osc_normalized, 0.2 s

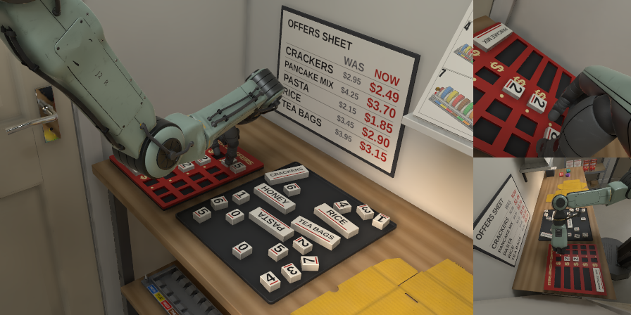R 499 396 57, -1 1 -100, -23 97 2, 18, tips 20 30 148, 20 82 150, 8 52 89, -14 49 79. Camera 100 -685 775, 32 78 -53, 93 -36 2

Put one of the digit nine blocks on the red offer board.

[0.202, -0.245, 0.000, 0.004, 0.001, -0.062, 0.69, 0.000, 0.000, 0.000, 0.000, 0.000, 0.000, 0.000, 0.000, 0.000, 0.000, 0.000, 0.000]
